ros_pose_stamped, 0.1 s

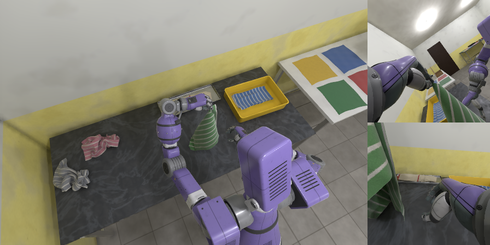R 444 -171 138, 28 47 -84, 95 -28 16, 36, tips 15 21 124, 21 72 126, 4 72 125, -12 73 122. L 505 -20 473, -8 -67 -74, 10 73 -67, 0, tips 14 -48 123, 22 -53 126, 4 -46 125, -12 -47 121. Base. Camera 47 314 1308, 45 -19 -87, -39 -92 0
right_pose: {position: {x: 0.4444, y: -0.1711, z: 0.1377}, orientation: {x: -0.755, y: -0.592, z: -0.265, w: 0.101}}
right_gripper: {position: 0.0359}
right_thumb: {thumb_x: 0.0147, thumb_y: 0.0213, thumb_z: 0.1240}
right_index: {index_x: 0.0214, index_y: 0.0723, index_z: 0.1256}
right_middle: {middle_x: 0.0037, middle_y: 0.0721, middle_z: 0.1252}
right_ring: {ring_x: -0.0121, ring_y: 0.0730, ring_z: 0.1218}
left_pose: {position: {x: 0.5051, y: -0.0199, z: 0.4730}, orientation: {x: -0.060, y: -0.931, z: 0.360, w: 0.022}}
left_gripper: {position: 0.0000}
left_thumb: {thumb_x: 0.0143, thumb_y: -0.0476, thumb_z: 0.1231}
left_index: {index_x: 0.0217, index_y: -0.0529, index_z: 0.1263}
left_middle: {middle_x: 0.0043, middle_y: -0.0456, middle_z: 0.1251}
left_ring: {ring_x: -0.0124, ring_y: -0.0472, ring_z: 0.1212}
base: {forward: 0.0000, left: 0.0000, turn_left: 0.000}

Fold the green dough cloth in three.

right_pose: {position: {x: 0.4326, y: -0.1558, z: 0.1197}, orientation: {x: -0.789, y: -0.544, z: -0.266, w: 0.101}}
right_thumb: {thumb_x: 0.0148, thumb_y: 0.0213, thumb_z: 0.1239}
left_pose: {position: {x: 0.5051, y: -0.0198, z: 0.4728}, orientation: {x: -0.060, y: -0.931, z: 0.360, w: 0.022}}
left_thumb: {thumb_x: 0.0198, thumb_y: -0.0805, thumb_z: 0.1030}
left_index: {index_x: 0.0189, index_y: -0.0287, index_z: 0.1142}
left_middle: {middle_x: 0.0052, middle_y: -0.0354, middle_z: 0.1190}
left_ring: {ring_x: -0.0124, ring_y: -0.0481, ring_z: 0.1211}
base: {forward: -0.0001, left: 0.0000, turn_left: 0.000}
